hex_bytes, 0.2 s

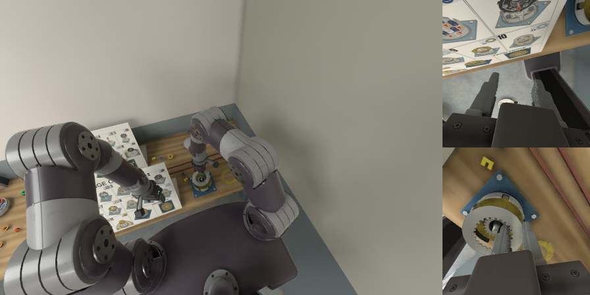R -104 800 397, 0 100 1, 19 -1 98, 22. L -292 710 210, 0 100 0, 100 0 -8, 54. Base. Camera 1755, 0 82 57, 100 0 0

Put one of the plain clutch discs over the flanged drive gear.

7F77F67FE800800800E3F8048038008008008006BD800800800
